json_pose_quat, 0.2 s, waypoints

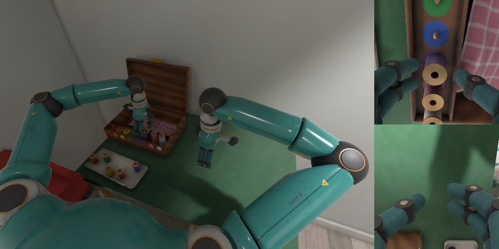R 394 -180 962, 0 0 -100, -99 14 0, 24, tips 0 -21 146, 12 20 146, -12 20 147. L 544 126 887, 0 0 -100, 99 -14 0, 40, tips 0 29 145, 12 -28 146, -12 -27 146. Base. Camera 1 -219 1479, 71 20 -68, 24 -97 -3
{"right": {"position": [0.394, -0.180, 0.962], "rotation": [0.000, 0.655, -0.756, 0.000], "gripper": 0.024, "thumb": [0.000, -0.021, 0.146], "index": [0.012, 0.020, 0.146], "middle": [-0.012, 0.020, 0.147]}, "left": {"position": [0.544, 0.126, 0.887], "rotation": [0.001, 0.756, 0.654, 0.002], "gripper": 0.040, "thumb": [0.000, 0.029, 0.145], "index": [0.012, -0.028, 0.146], "middle": [-0.012, -0.027, 0.146]}, "base": [0.000, 0.000, 0.000]}

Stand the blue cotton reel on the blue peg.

{"right": {"index": [0.012, 0.020, 0.147]}, "left": {"position": [0.544, 0.126, 0.906], "middle": [-0.012, -0.028, 0.146]}}
